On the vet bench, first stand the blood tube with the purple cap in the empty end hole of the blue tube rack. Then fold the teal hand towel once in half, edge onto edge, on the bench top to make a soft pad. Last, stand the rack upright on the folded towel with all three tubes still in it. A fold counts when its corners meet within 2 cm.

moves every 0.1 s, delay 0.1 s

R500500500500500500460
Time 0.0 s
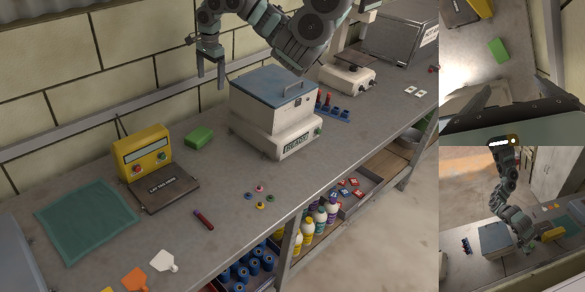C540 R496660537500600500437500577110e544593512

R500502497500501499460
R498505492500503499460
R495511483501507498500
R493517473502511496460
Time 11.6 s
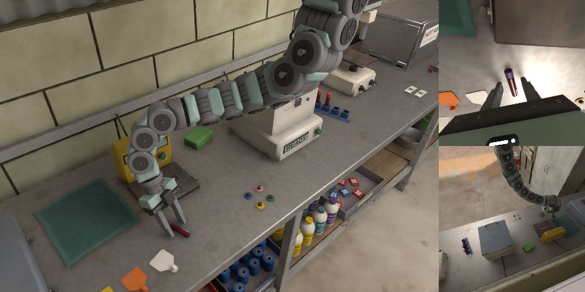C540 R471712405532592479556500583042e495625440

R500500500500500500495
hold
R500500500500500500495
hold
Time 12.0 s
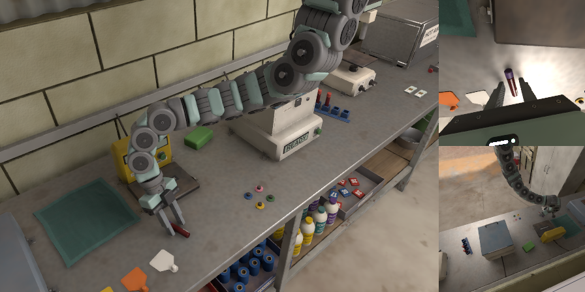C540 R471712405532592479556500583032e495625440

R500500500500500500495
hold
R500500500500500500495
hold
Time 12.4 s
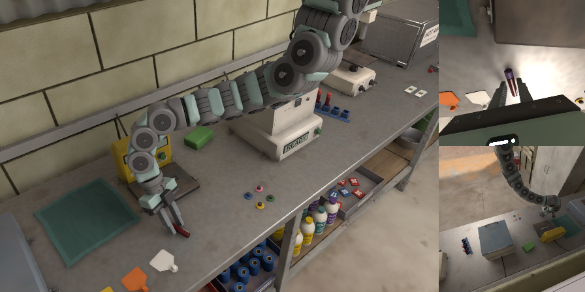C540 R471712405532592479556500583022e495625440

R500500500500500500495
hold
R500500500500500500495
hold
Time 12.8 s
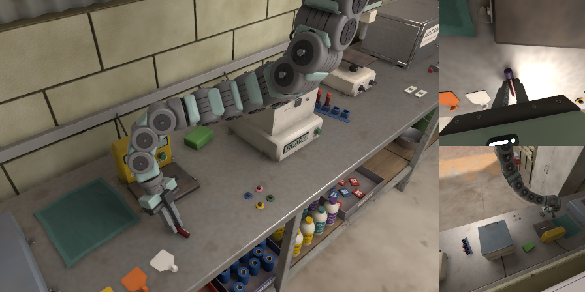C540 R471712405532592479556500583014e495625440

R500500500500500500496
hold
R500500500500500500496
hold
R500500500500500500505
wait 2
R500494500
R499487500
R496481499504503503500
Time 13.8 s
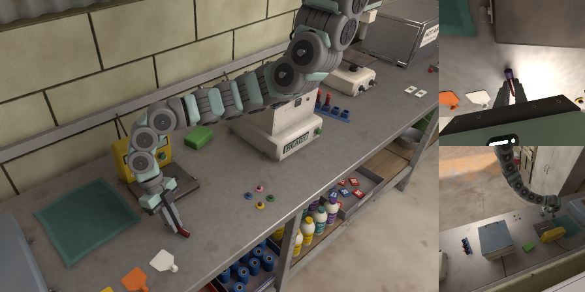C540 R471710405532592479556500583014e495624441

R492479498508505507500
R490484498510507509500
R489490498512508510500
R489493498513508511500
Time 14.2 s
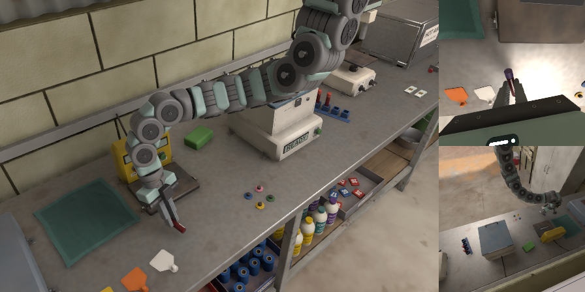C540 R467703405521597488563496578014e497620442

R488492497513508511500
R488491499512508511500
R489491498512508511500e501492484
R489493499513508511500
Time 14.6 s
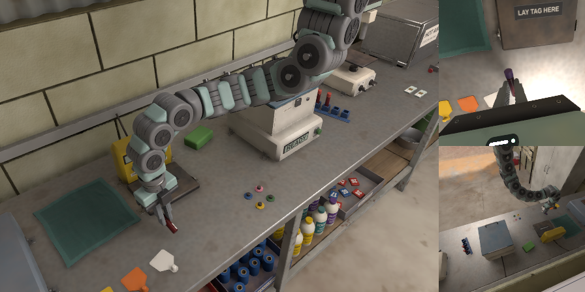C540 R463700404504600505572493569014e499617436

R488492499514508511500
R489491499513508511500
R489490499513508511500
R489490499513508511500
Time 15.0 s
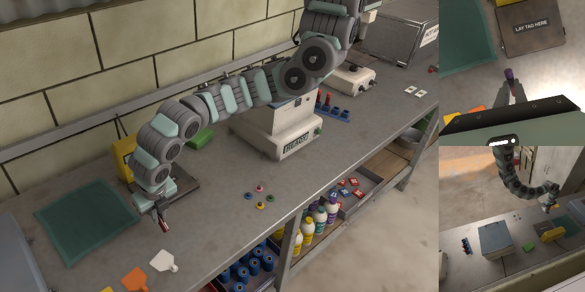C540 R458696403490597524581494558014e499616426

R490490498513507510500
R492492499511506509500
R494493500509505508500
R496495500506504505500
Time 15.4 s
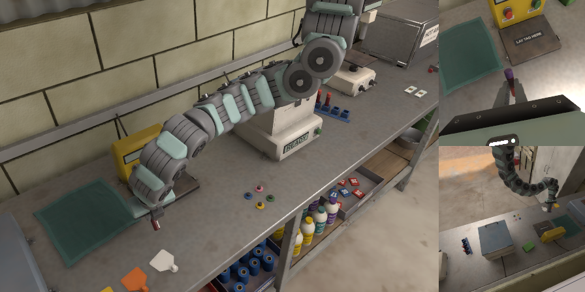C540 R454692403481589541587497549014e501616414

R497497500504502503500
hold
hold
R500500500
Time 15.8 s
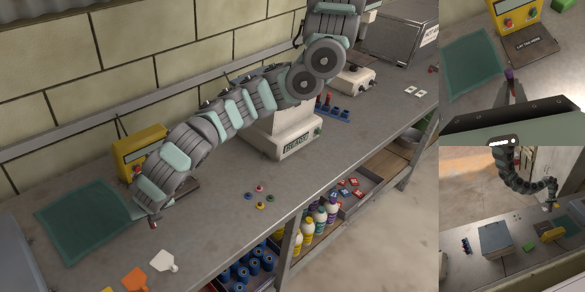C540 R453691403478586546589498546014e502617411

R500500500500501500500
hold
hold
B498501499
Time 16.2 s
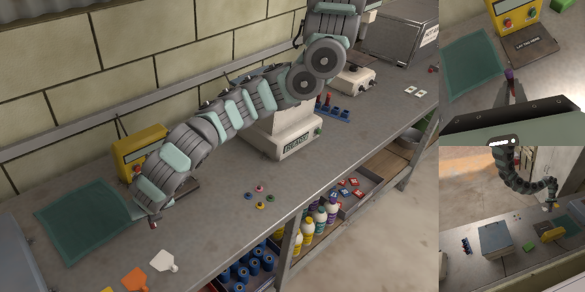C540 R453691403478586546589498545014e501617411

B494503497
B487507494
B479511491
B472514488
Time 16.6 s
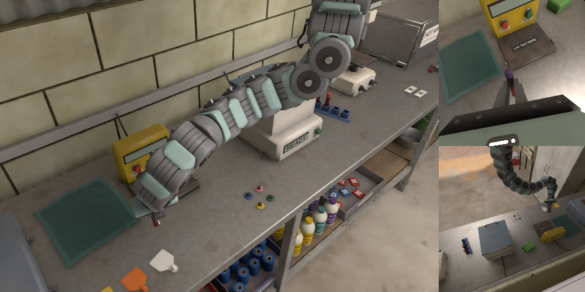C540 R458691406479586547590498544014e507617413

B467517485
B461521482
B456524480
B452526478
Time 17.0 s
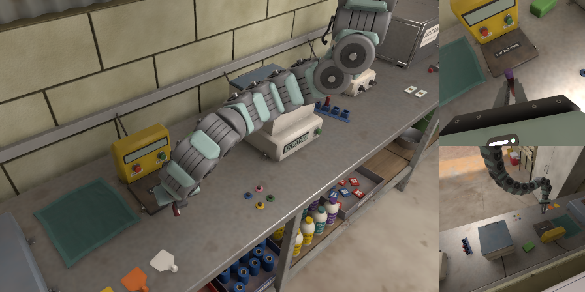C540 R475691417482586548592498539014e524617421

B448528476
B445530474
B442531473
B441532473
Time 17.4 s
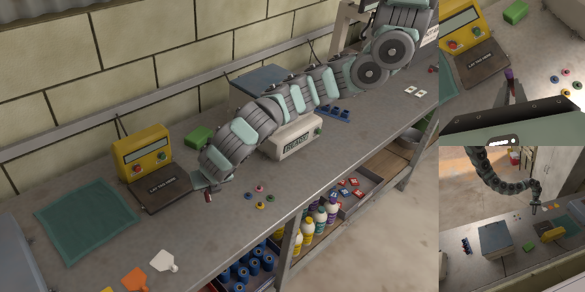C540 R499691431486586549595498531014e549617432

B440533472
B440533472
B440532473
B442531473
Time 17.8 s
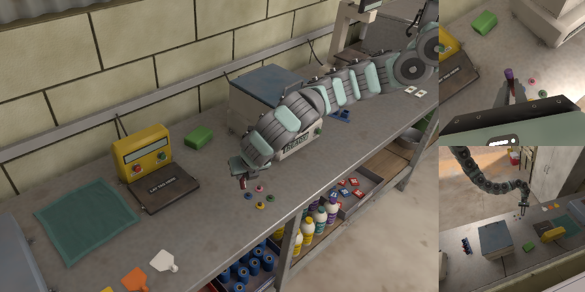C540 R528691444490586550597498523014e578617440

B444530474
B447529476
B451527478
B456524479
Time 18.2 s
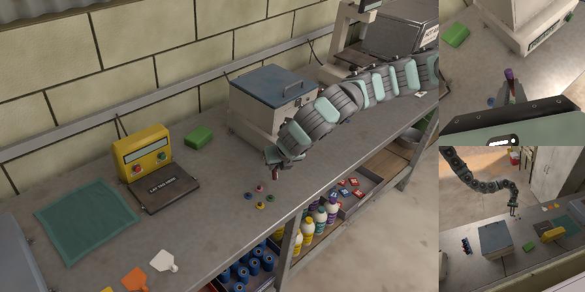C540 R555691453494586551599498516014e603617446

B461521481
B466518484
B472514488
B478511490
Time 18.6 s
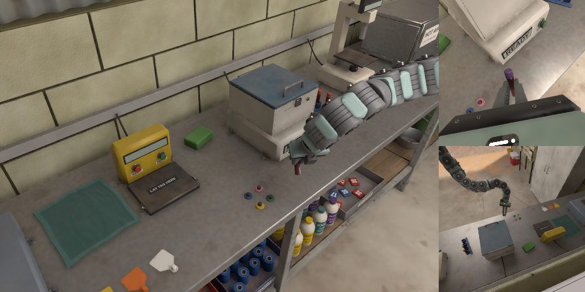C540 R572691458496586551599498511014e620617448

B485508493
B492504496
B495501497
B488499493
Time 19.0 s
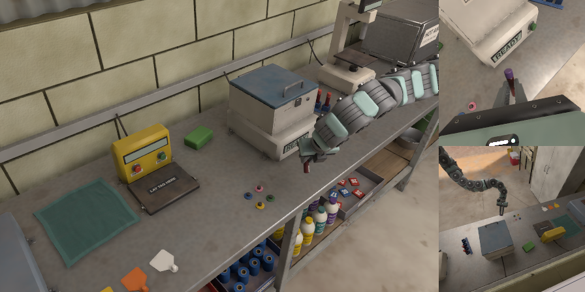C540 R577691460497586551600498509014e625617449

B474499485
B460498477
B450498471
B444498467
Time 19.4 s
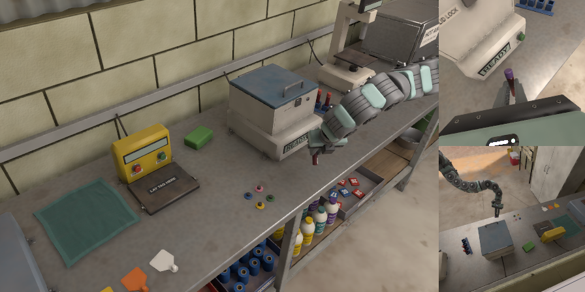C540 R593691475501586551600498502014e640617461

B442499466
B444499467
B450499470
B460499475
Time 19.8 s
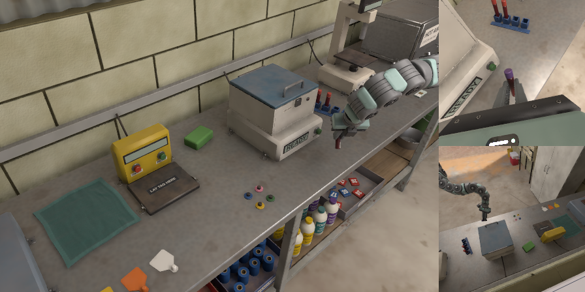C540 R619691496506586551600498492014e665617477

B472499483
B486499492
hold
hold
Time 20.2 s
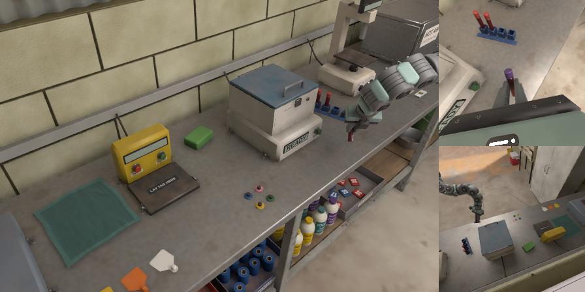C540 R628691502507586550599498489014e673617482

hold
hold
hold
R502500505502500500500
R504500513504499500500
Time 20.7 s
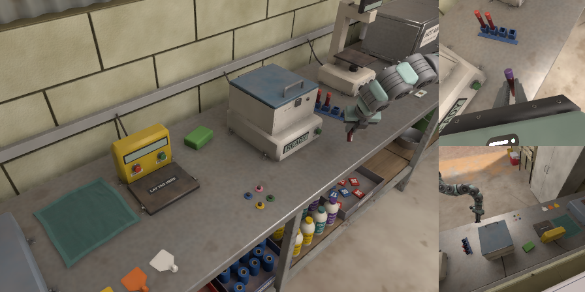C540 R628691502507586551599498489014e673617481

R508500524508498500500
R511500535512497500500
R515500543515496500500
R515498547517496500500
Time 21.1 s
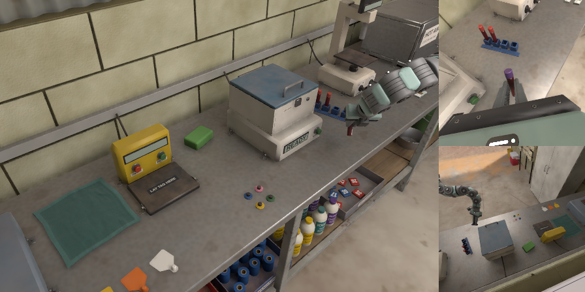C540 R632691516505577564600499493014e678619485

R516498549518496500500
R514499548518496500500
R515499548517496500500
R514498546517495501500
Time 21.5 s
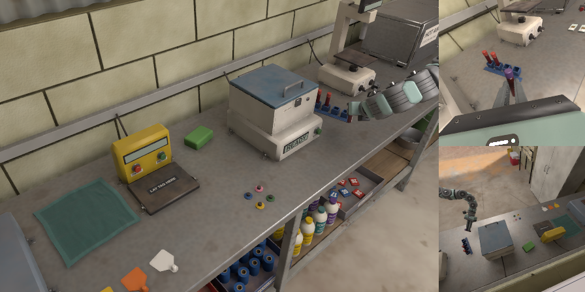C540 R639691537502558582600500498014e685625490

R513498542516496501500
R512499535513497500500
R508504524509498500500
R505509514505498500500
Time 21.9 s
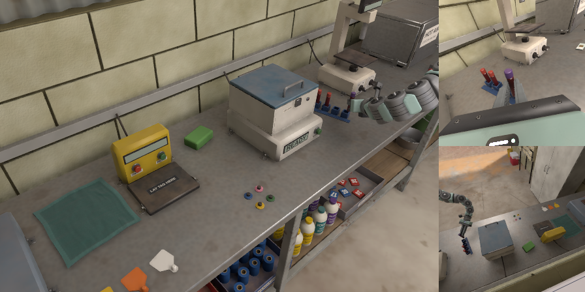C540 R644691552498541591600500503014e691631494

R501507504
R501503501
hold
hold
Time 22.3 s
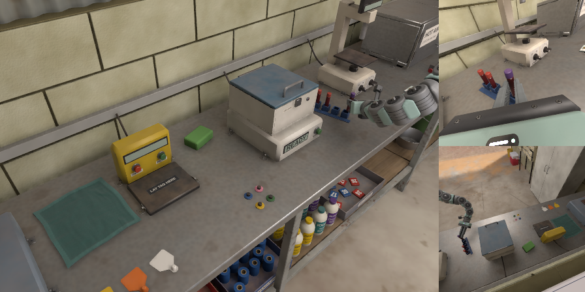C540 R645693553496539592600500504014e692633494

hold
R498502503
R497504506
R497507505
R498509502
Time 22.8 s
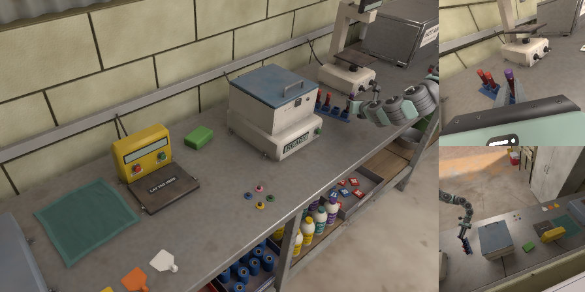C540 R644694555497539592600500503014e691634493

R499512500
R500515500
R499515499
R499512499500500500500
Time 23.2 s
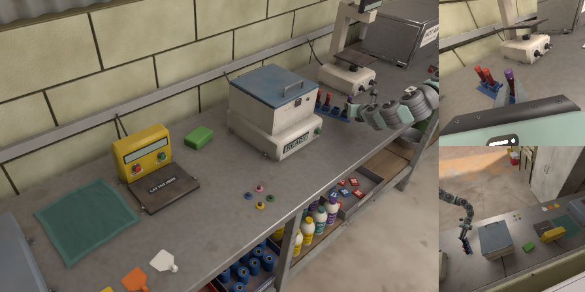C540 R644700555497539592600500503014e689638488

R499506499
hold
hold
R500501500500500500517
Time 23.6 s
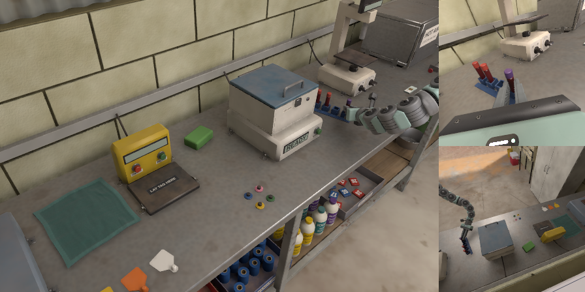C540 R643702555497539592600500503014e689639486

hold
hold
hold
hold
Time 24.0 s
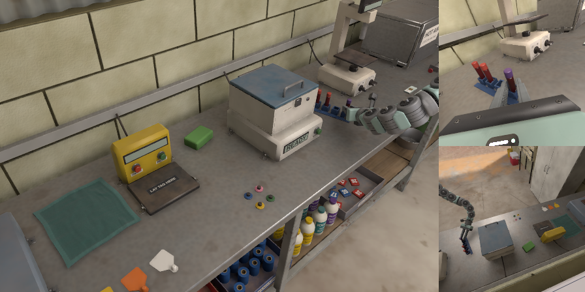C540 R643702555497539592600500503030e689639485

hold
R500498497
R501496491
R501491482
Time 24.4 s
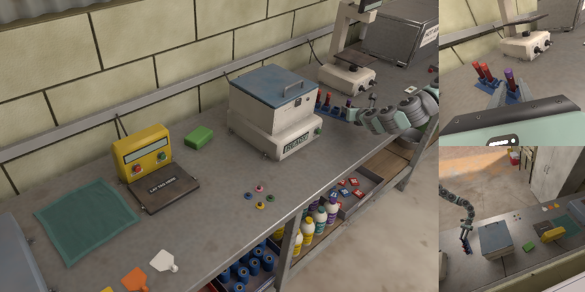C540 R643702554497539592600500504031e689639486

R502482474500500500500
R497481465498497498495
R491486460496493494500
R488492458495490490500
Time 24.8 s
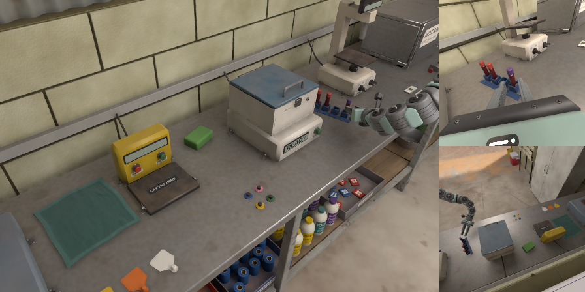C540 R643695541494541591600498507031e691634487

R486496459494488489500
R486499461493487489500e495487496
R485500460493486489496
R485500459493486489500
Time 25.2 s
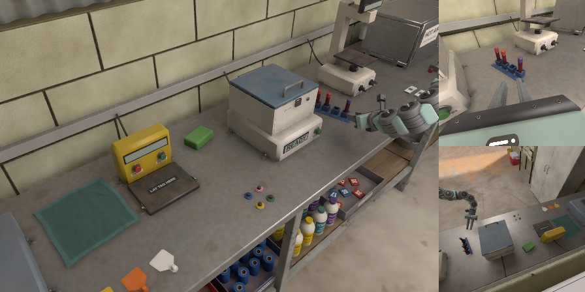C540 R637694524485551585595485526022e690629485

R484500458493487489500
R485499459493487489500
R486500459492487489500
R487500459492487489500
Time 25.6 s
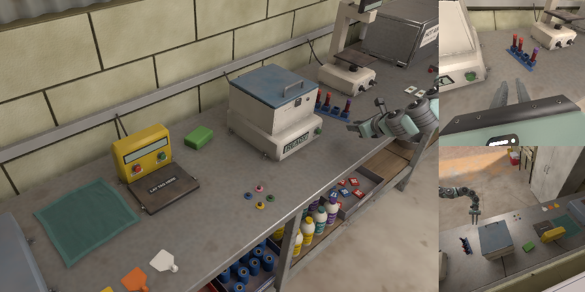C540 R631693507478562575585474546022e687625481

R486499458493487489500e493495487
R486499459493486489500
R487500460493487489500
R487500459493487489500
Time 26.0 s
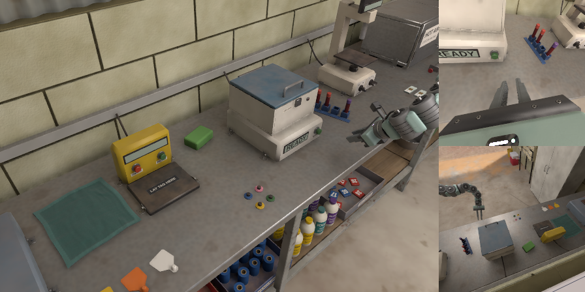C540 R625693489476573563569467565022e683623475

R486499457492487490500
R487499459492486490500
R488499459493486489500
R488499458493487489500
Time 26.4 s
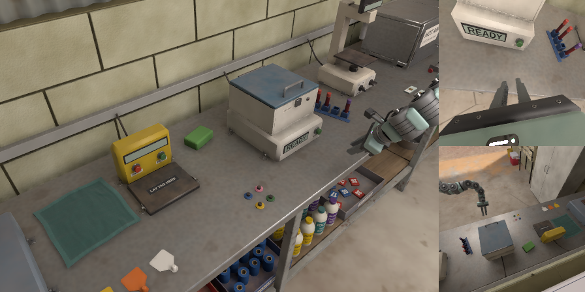C540 R619693471477583550549466580022e677620468

R489499459493487490500
R489498464493488491500
R492499470494490492500
R494499477496493494500
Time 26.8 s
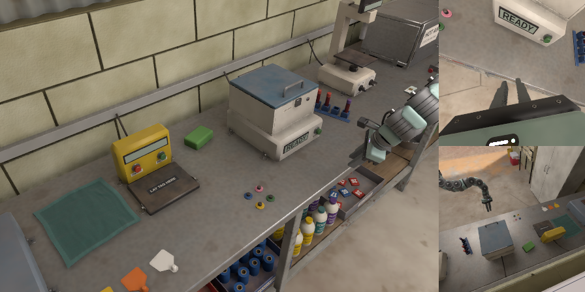C540 R615692455482591538528468590022e671617459

R496499484497495496500
R498500492
hold
R499500499500500500500
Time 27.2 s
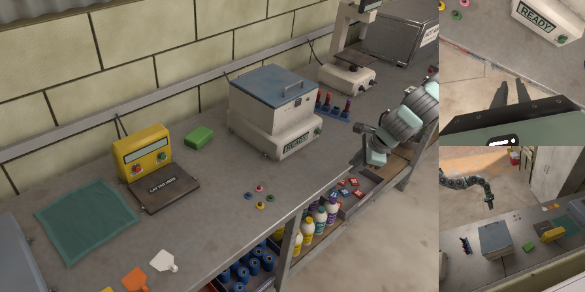C540 R613692449484593533521470593022e669616456

hold
R500500500
hold
R500500500 B503500501
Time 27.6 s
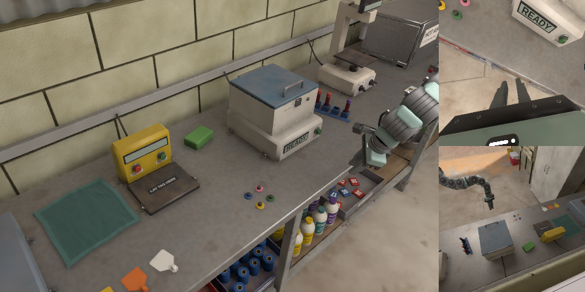C540 R613692449484593533521470593022e669616456

B507498501
B512497502
B517496503
B522495504
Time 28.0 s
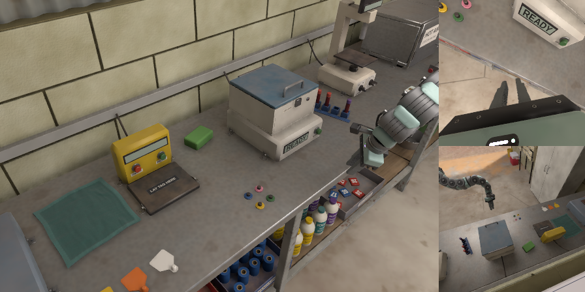C540 R610692449484593533521470593022e664616456

B527493504
B531492505
B535492506
B539491507
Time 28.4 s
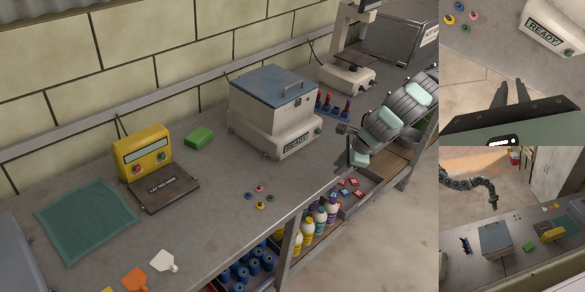C540 R597692448483593533519470593022e651616456

B543489507
B547488508
B551488509
B554488509
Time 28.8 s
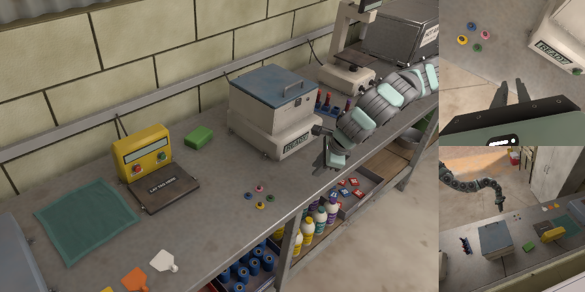C540 R577692447483593533517470594022e630616456

B557487510
B560485510
B562485511
B564485511
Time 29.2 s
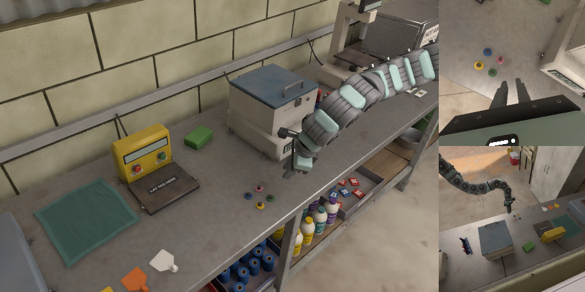C540 R551692444482593532514470594022e603616455

B566484511
B568484511
B569484512
B570483512
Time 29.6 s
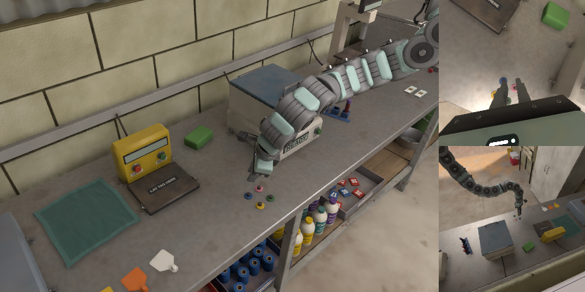C540 R521692440481593532511470595022e572616452

B570483512
B570484512
B570484512
B570483512
